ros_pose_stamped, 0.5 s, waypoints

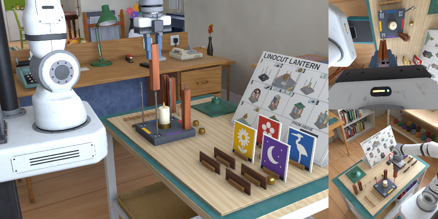R 376 67 1136, 0 0 -100, 99 11 0, 24. Base. Camera -30 -1060 1368, 34 88 -33, 93 -37 -3
pose: {position: {x: 0.3762, y: 0.0673, z: 1.1360}, orientation: {x: -0.669, y: -0.743, z: 0.001, w: 0.001}}
gripper: {position: 0.0236}
base: {forward: 0.0000, left: 0.0000, turn_left: 0.000}

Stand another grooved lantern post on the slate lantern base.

pose: {position: {x: 0.3777, y: 0.0676, z: 1.0328}, orientation: {x: -0.669, y: -0.743, z: 0.000, w: 0.001}}
gripper: {position: 0.0126}
